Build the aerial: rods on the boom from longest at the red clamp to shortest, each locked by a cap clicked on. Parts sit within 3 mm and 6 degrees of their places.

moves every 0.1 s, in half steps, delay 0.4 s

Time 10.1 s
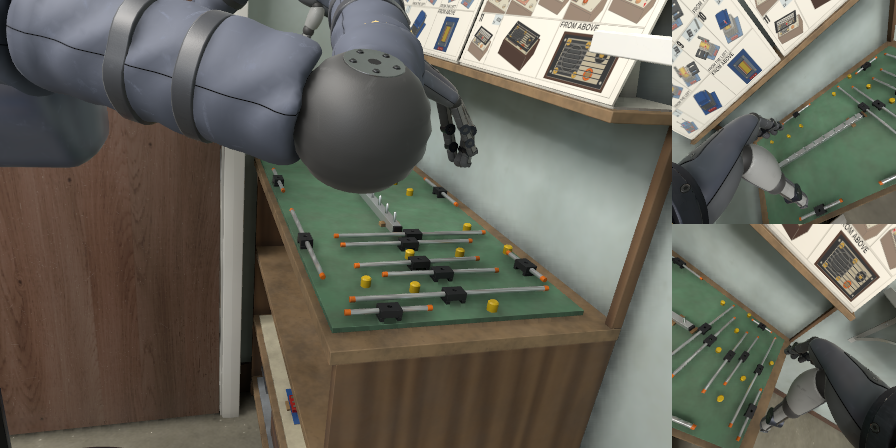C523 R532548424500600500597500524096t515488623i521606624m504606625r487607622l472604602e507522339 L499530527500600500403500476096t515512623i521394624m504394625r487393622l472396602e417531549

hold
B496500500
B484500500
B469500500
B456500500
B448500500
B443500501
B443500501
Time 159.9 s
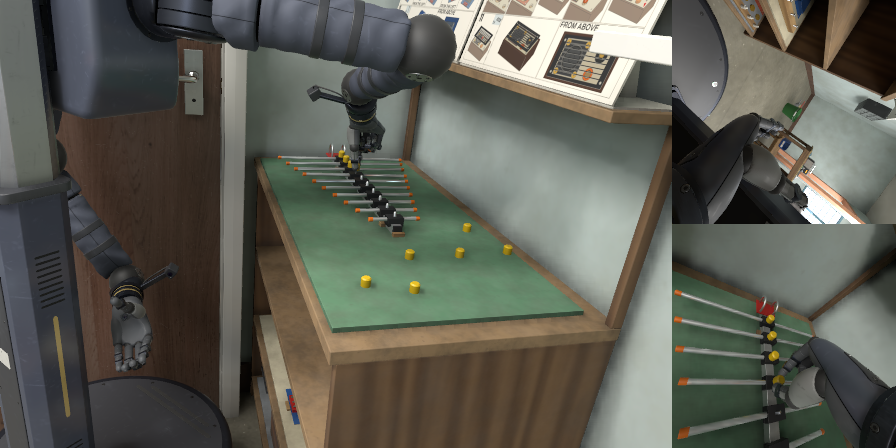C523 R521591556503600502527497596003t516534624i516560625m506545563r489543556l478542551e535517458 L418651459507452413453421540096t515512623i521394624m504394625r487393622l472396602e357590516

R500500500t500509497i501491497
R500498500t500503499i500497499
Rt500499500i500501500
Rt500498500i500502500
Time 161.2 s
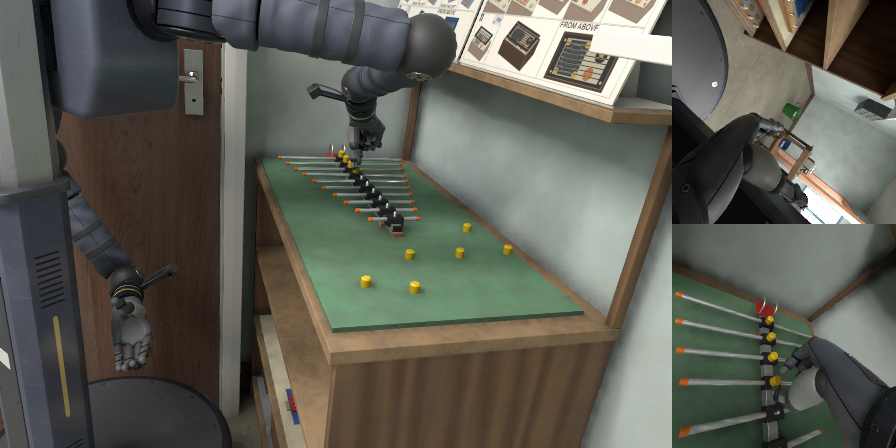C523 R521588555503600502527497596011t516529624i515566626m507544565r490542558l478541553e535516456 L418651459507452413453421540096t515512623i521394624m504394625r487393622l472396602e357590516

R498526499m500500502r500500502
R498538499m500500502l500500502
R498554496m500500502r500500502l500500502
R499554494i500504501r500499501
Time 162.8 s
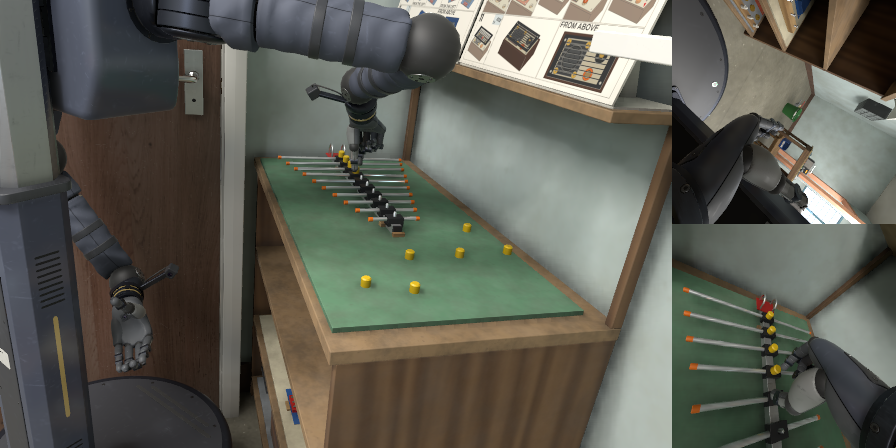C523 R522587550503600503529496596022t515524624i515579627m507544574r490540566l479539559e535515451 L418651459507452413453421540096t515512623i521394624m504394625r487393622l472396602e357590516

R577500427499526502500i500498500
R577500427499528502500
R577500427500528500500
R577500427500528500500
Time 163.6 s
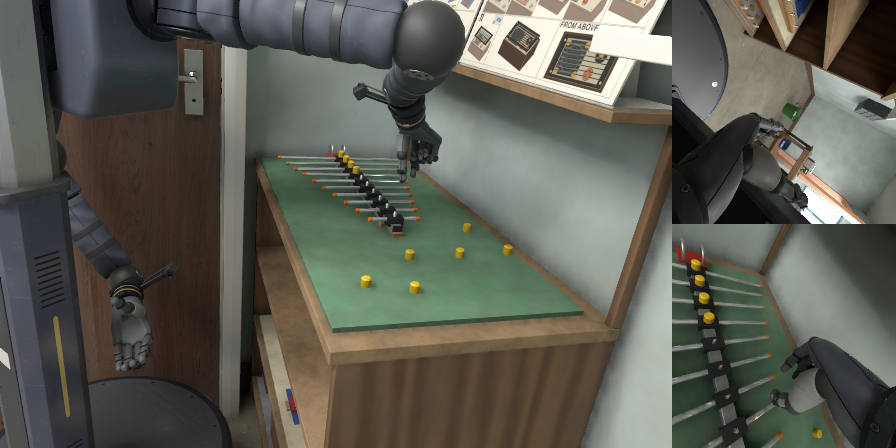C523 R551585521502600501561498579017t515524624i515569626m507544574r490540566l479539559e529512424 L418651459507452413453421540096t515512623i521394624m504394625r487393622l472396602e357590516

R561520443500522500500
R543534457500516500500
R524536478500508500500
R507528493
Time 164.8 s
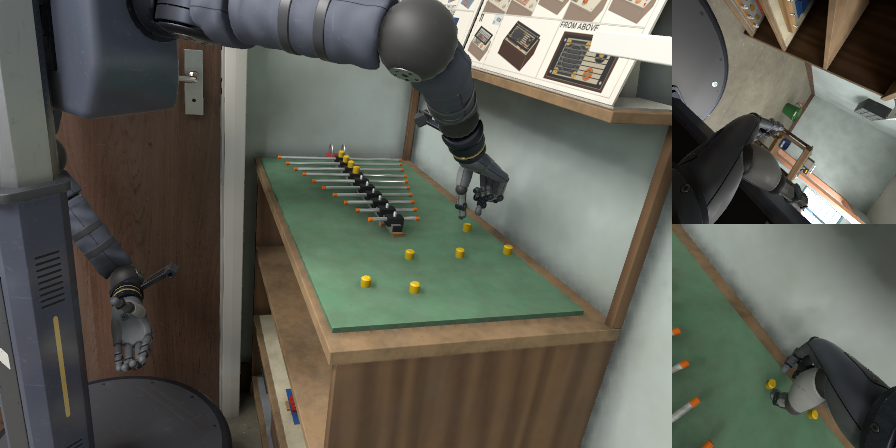C523 R576593498500600501582500557017t515524624i515569626m507544574r490540566l479539559e526512416 L418651459507452413453421540096t515512623i521394624m504394625r487393622l472396602e357590516

R498522499t500504500i501494500e507498510
R500510500500500500500t500504500i501494500
R499502502t500502500i500498500
Rt500504498i500495498
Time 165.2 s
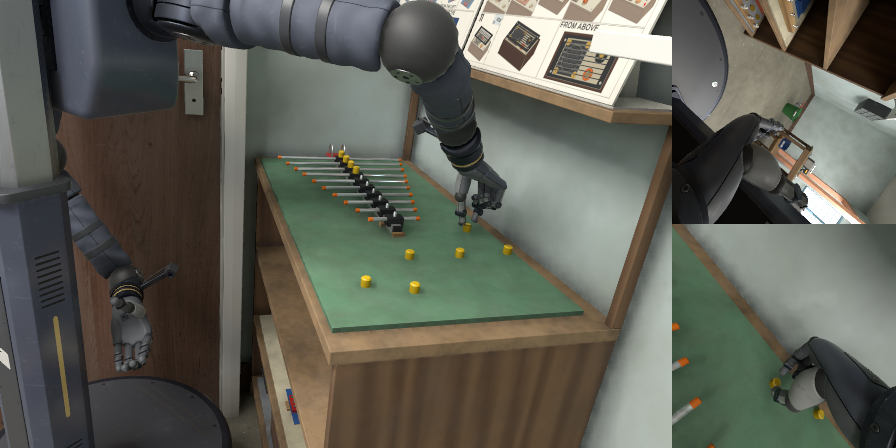C523 R576598498500600500583500556008t515530624i515563626m507544574r490540566l479539559e527513419 L418651459507452413453421540096t515512623i521394624m504394625r487393622l472396602e357590516

R500498500t501508497i501491496m500500498r500501498l500501498
R500484500t501512497i502488496m500500497r500500497l501500497
R499466502t501512497i502490497m500500497l501500497
R487444511500498500500m500500497r500500497l501500498
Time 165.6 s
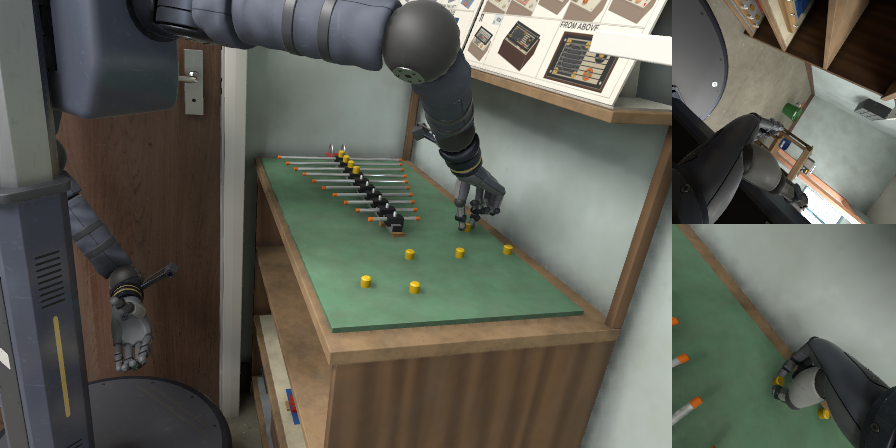C523 R576600498500600500583500556005t515532625i516559626m507544574r490540566l479539559e527512419 L418651459507452413453421540096t515512623i521394624m504394625r487393622l472396602e357590516

R472432525500494500500m500500497r500500497l500500498
R451448544500490500500t501510497i501489496m500500497l500500498
R434472561500488500500m500500497r500500497l500500498
R425490569500486500500
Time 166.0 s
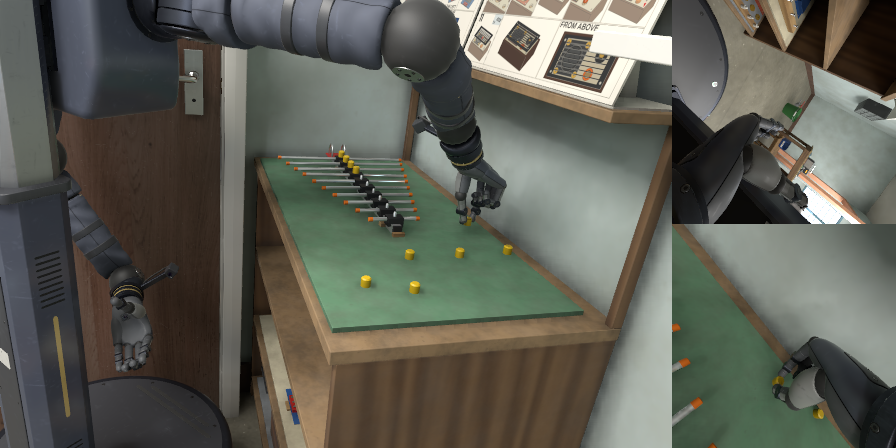C523 R574591499500600500582500557004t515533624i516559626m507544570r490540562l479539556e526511417 L418651459507452413453421540096t515512623i521394624m504394625r487393622l472396602e357590516

R424498571500484500500m500500497r500501497l500501498
R424500571500484500500
R424502568500484500500t501511497m500500497r500501498l500501498e520504554
R424502568502486501500e519500558
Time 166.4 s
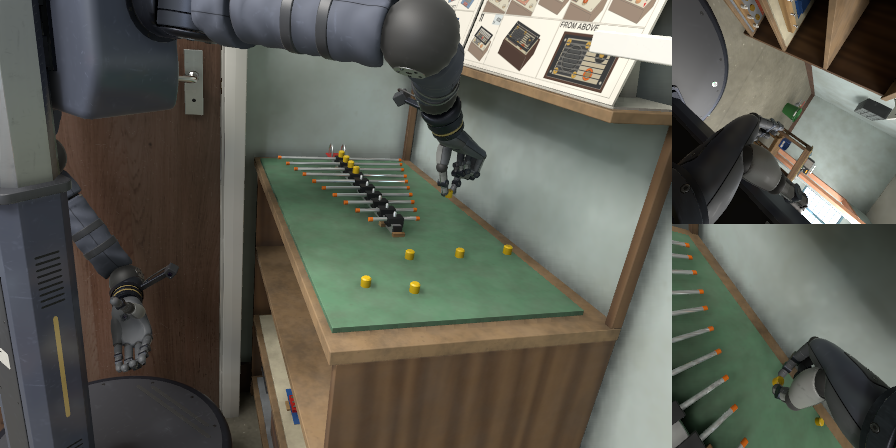C523 R562585511500600500577500563004t515532624i516558625m507544567r490540559l479540554e527511420 L418651459507452413453421540096t515512623i521394624m504394625r487393622l472396602e357590516

R422498570502486501500
R422500570500484500500m500501499r500501499l500501499
R424502568500484500500
R430506563500486500500
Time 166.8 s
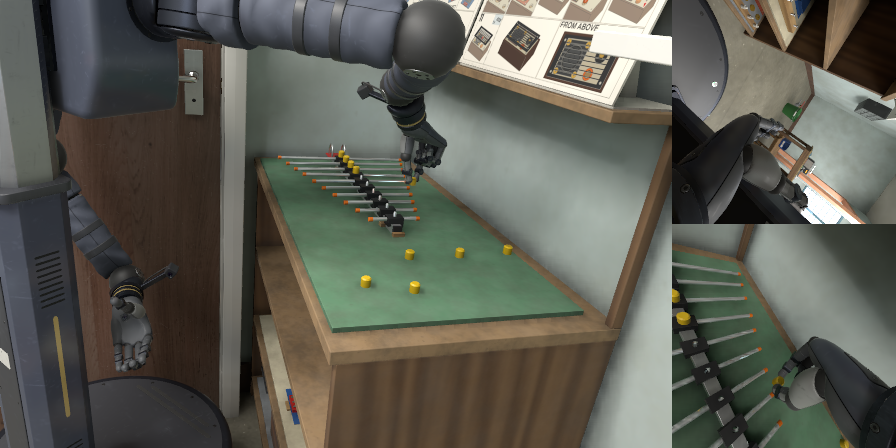C523 R545585526500600500570500572004t515532624i516558625m507544564r490541557l478541552e532512431 L418651459507452413453421540096t515512623i521394624m504394625r487393622l472396602e357590516

R441510554500488500500r499502499
R463514535e503506544
R482516514
R495510504502498501500
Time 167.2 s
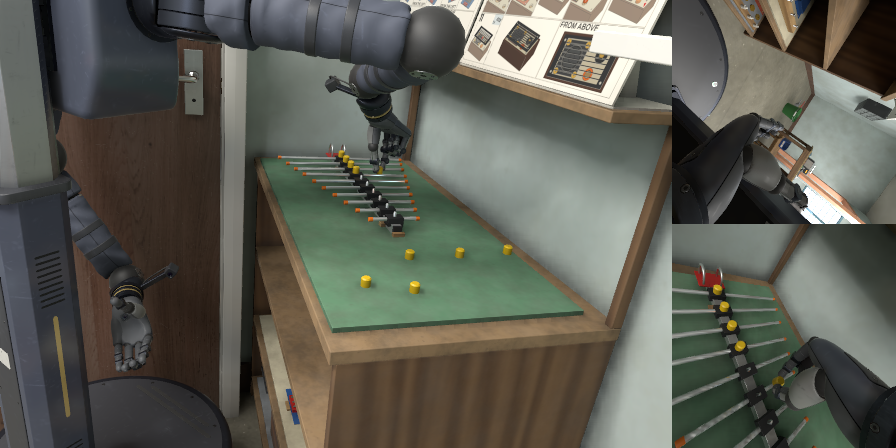C523 R529586541500600500561500579004t515532624i516558625m507545563r490542556l478542551e534515446 L418651459507452413453421540096t515512623i521394624m504394625r487393622l472396602e357590516

hold
R501500498500500500500
hold
hold
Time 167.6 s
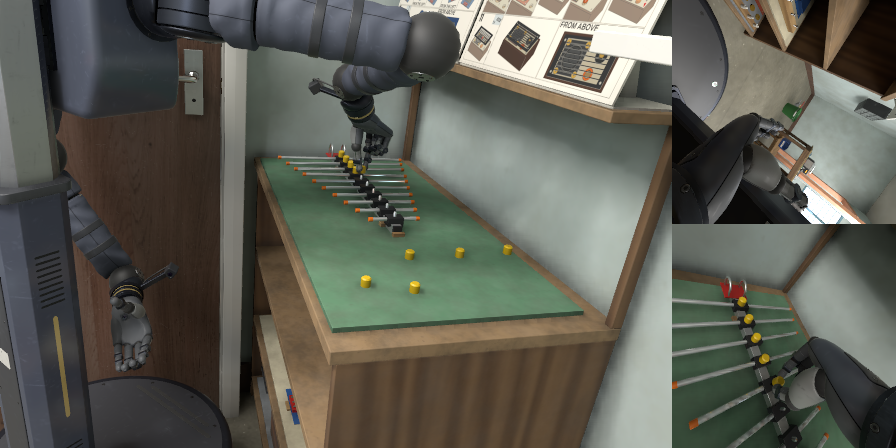C523 R524589546500600501558500581004t515532624i516558625m507545563r489543555l478542551e535516452 L418651459507452413453421540096t515512623i521394624m504394625r487393622l472396602e357590516

R502502501
R500504503
R500506503
R500506500
R500508500
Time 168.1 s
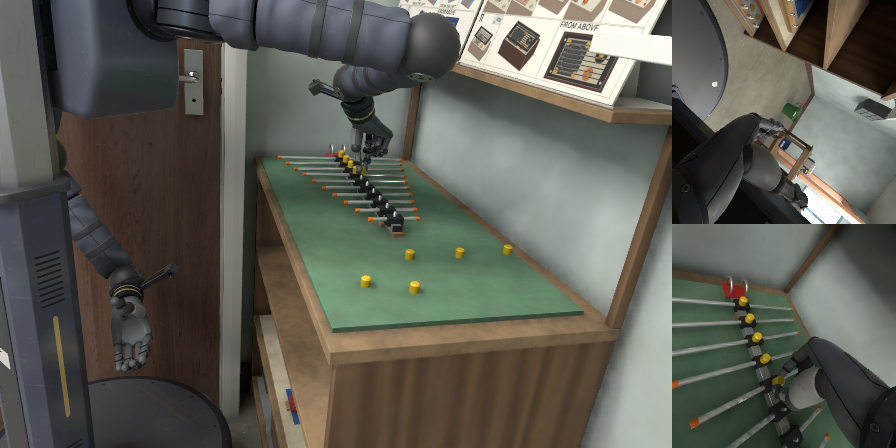C523 R524589545500600501558500581004t515532624i516558625m507545563r489543555l478542551e535516452 L418651459507452413453421540096t515512623i521394624m504394625r487393622l472396602e357590516

R500508500
R500508500
R500508500
hold
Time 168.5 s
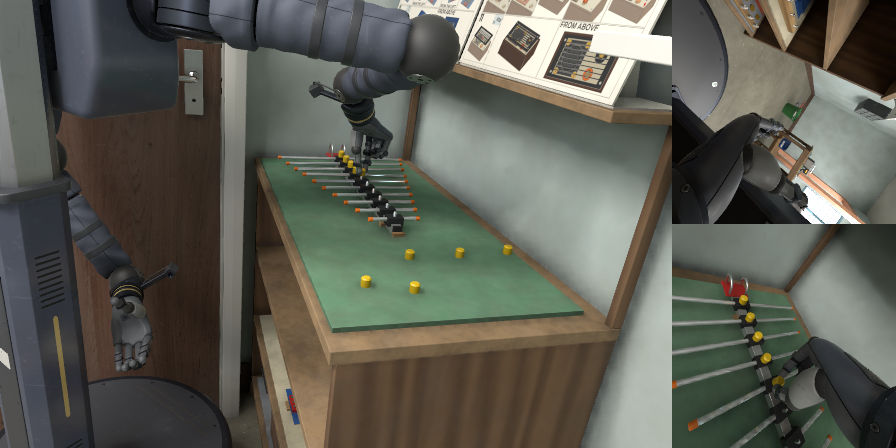C523 R524591546500600501558500581004t515532624i516558625m507545563r489543555l478542551e535517452 L418651459507452413453421540096t515512623i521394624m504394625r487393622l472396602e357590516

R500502500
hold
hold
R500500500t501506499i501495499
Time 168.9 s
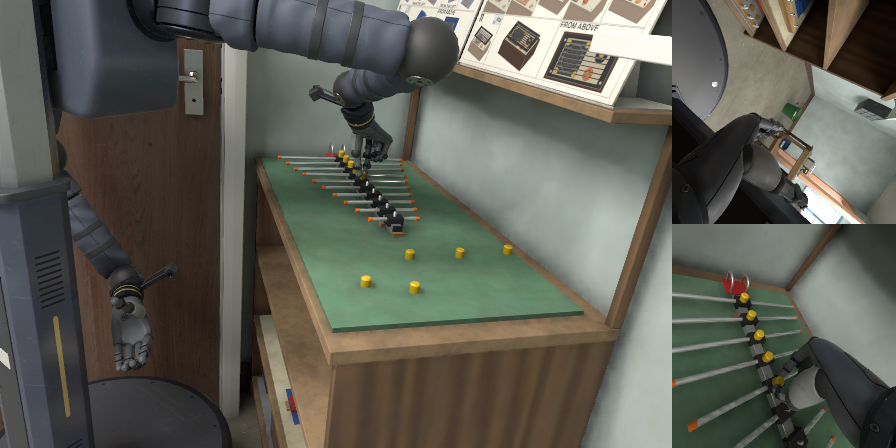C523 R524592546500600501558500581004t515532624i516558625m507545563r489543555l478542551e535517452 L418651459507452413453421540096t515512623i521394624m504394625r487393622l472396602e357590516

Rt501500500i500499500
R500498500t500498500i500501500
Rt500497500i500502500
R500496500t500497500i500504500
R498492499t500497500
R498484499t500499500i499504500m500500502r500499502l500499501
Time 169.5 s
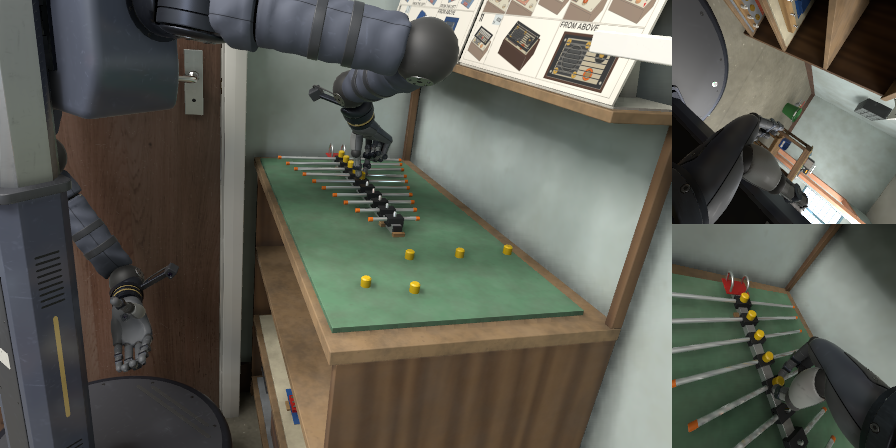C523 R524592546500600501558500581006t515531625i516559626m507545563r489543555l478542551e535517452 L418651459507452413453421540096t515512623i521394624m504394625r487393622l472396602e357590516

R498480496m500500504r500498506l501498505
R492484484m500499505r500499504l501499504
R487492473i500501500m499499508r501497504l501499506
R488498476r501498504
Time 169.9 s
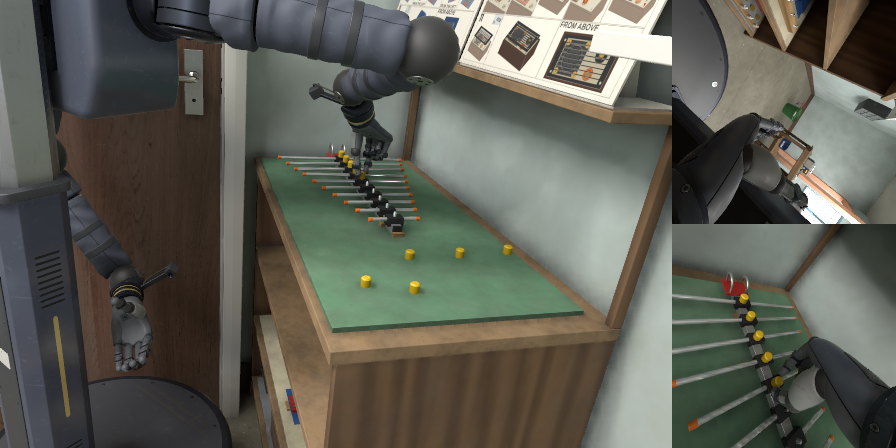C523 R524590546500600501558500581012t515528625i516563626m507545563r489543556l478542551e535517452 L418651459507452413453421540096t515512623i521394624m504394625r487393622l472396602e357590516

R492504487m499500505l501499504
R498514496r500500502l500500502
R500526500m500500502r500500502l500500501
R498538499
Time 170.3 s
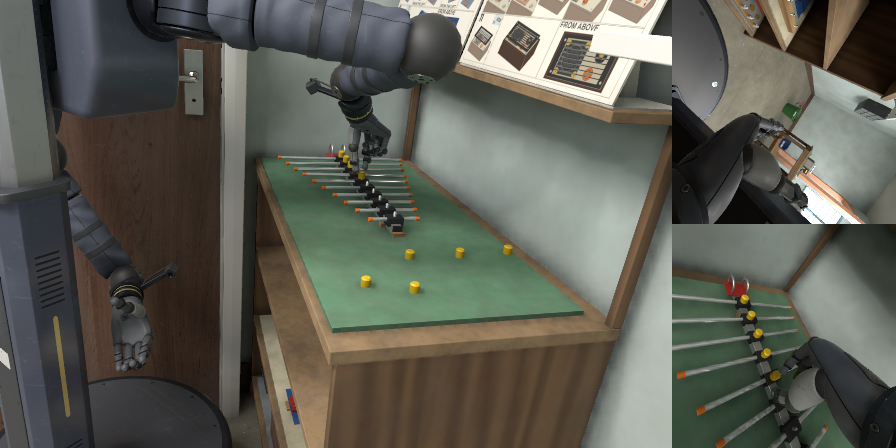C523 R522588541500600501558499581012t515528625i515566626m506544572r491539563l479539558e535516448 L418651458507452412453421540096t515512623i521394624m504394625r487393622l472396602e357590516

R498554496e499514514
R497554493i500504501r499501501e499512514
Ri499507502
R494552491i499508503
